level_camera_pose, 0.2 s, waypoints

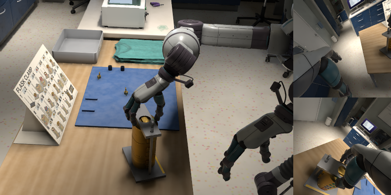R 27 790 1088, -3 100 4, -96 -2 -28, 67, tips 22 14 153, 34 101 155, 10 102 154. L 302 697 757, -1 100 0, 91 1 41, 119, tips 22 14 152, 30 -130 154, 6 -130 154. Base. Camera 1019, 2 54 84, 100 -4 0
R507698522497600504404498472067t500500500i500500500m500500500 L575674439499600500591501541119t500500500i500500500m500500500 B500500500

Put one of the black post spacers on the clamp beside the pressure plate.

R507695522498600502404498472065t500502500i500499500m499499500
